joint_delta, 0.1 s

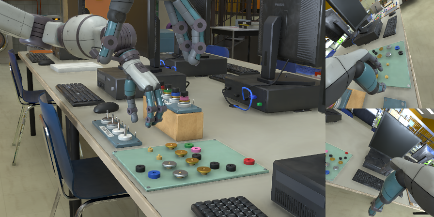R joints 83 90 -39 129 75 -72 41, 585 -420 342, 0 0 -100, 100 0 0, 119, tips 21 -14 152, 30 130 154, 6 130 155. L joints 87 53 -70 117 64 -56 11, 657 109 94, 0 1 -100, -63 78 1, 42, tips 22 -27 154, 34 -89 155, 9 -88 154. Torso joints 405. Base. Camera 459 -1159 428, 19 95 -23, 98 -20 1

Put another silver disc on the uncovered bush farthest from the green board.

R498501498500499504500500 L508435490477454477545501t499500500i500500500m500500500 T501 B500500500
